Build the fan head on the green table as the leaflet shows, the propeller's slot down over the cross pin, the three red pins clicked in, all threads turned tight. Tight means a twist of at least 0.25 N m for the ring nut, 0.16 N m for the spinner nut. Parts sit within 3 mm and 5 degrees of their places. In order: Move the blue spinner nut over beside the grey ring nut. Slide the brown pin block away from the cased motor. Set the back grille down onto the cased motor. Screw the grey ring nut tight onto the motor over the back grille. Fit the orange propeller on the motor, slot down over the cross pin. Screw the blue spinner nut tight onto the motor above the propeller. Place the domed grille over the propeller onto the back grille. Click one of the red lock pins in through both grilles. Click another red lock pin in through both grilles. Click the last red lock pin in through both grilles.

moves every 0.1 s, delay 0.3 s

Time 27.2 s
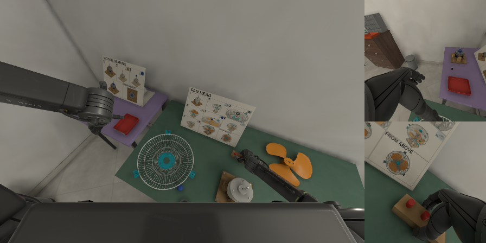C554 R595694318494599508556497583039t512507604i520558606m505558606r491535547l482535543e604606237 L428597321510587548596478519081t513510603i518411604m503410605r489410602l476412586e396508279 E500554

R500467499499500499500t501496500m500512499l500498505
R500466499t501501500r500499502l500500503e519479500
R499475499t500504500r500500502l500500503
R499486499t500504500l501500501
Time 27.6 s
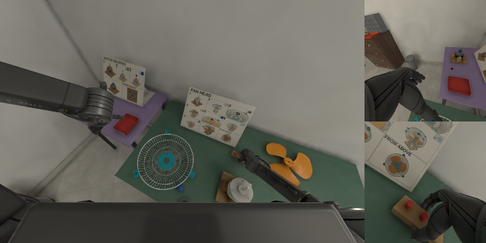C554 R594691318493599509556497583054t512502604i520569606m505568606r491535549l482534545e605605236 L428597321510587548596478519081t513510603i518411604m503410605r489410602l476412586e396508278 E500554

Rr500501503l501500501
R500497499r500500502l501500501
hold
hold
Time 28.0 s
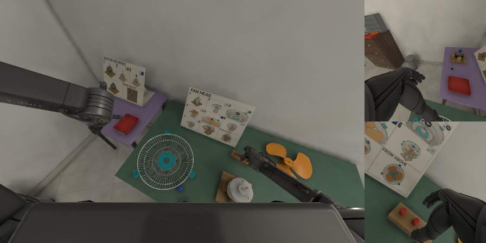C554 R594682318494600508556497583058t513503604i520574606m505574605r491534552l481533548e610599236 L428597321510587548596478519081t513510603i518411604m503410605r489410602l476412586e396508279 E500554

Rr500500501l500500501
R500499499500500499500t500499500i500502500m500501500r500499501
Rt500494500i499507500m500505500r500497510l501498505
Rt500489500i498509500m499510501r499509535l501500522
Rt500487499i498513498m498513500r497535546l498520539
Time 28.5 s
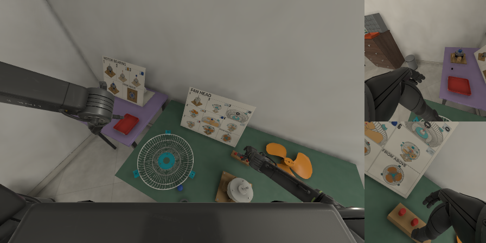C554 R595682318494600508556497583057t513504604i520574606m505574605r491534555l482533550e610599236 L428597321510587548596478519081t513510603i518411604m503410605r489410602l476412586e396508279 E500554

Rt500490499m498511500r498556536l493549533
Rr499543515l493551516
Rm500503500r501522501l496534500
Rr500511498l500514495
